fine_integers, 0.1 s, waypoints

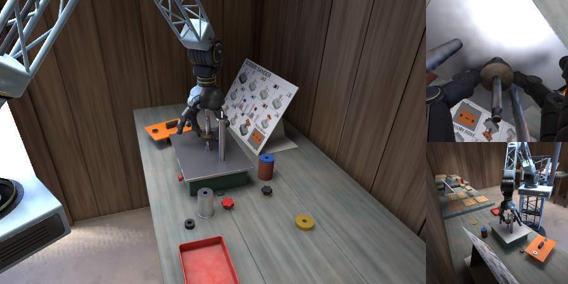R 700 0 156, 0 0 -100, -21 98 0, 43, tips 0 -35 175, 30 98 175, 0 32 178, -30 101 174. Camera 56 -635 663, 62 59 -52, 68 -73 -1
70015,21,15587,-3312,31221,-48,4349,0,-3511,17528,3034,9840,17453,0,3168,17754,-3034,10097,17436

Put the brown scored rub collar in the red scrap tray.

69986,-94,21276,-3436,31188,-33,2885,0,-1639,16975,3034,9457,17608,0,295,16773,-3034,10174,17338
